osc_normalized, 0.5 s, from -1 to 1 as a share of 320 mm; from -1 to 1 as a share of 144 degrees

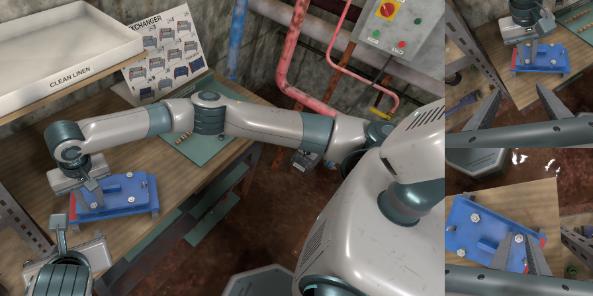R 673 143 91, 0 0 -100, 48 88 0, 29. L 568 266 200, 52 -37 -77, -58 -82 0, 76. Base. Camera 231 381 848, 24 -61 -75, -87 -48 11

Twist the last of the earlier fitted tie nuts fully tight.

[0.075, -0.080, 0.096, -0.001, 0.001, 0.025, 0.54, 0.000, 0.000, 0.000, 0.000, 0.000, 0.000, -0.19, 0.000, 0.000, 0.000]
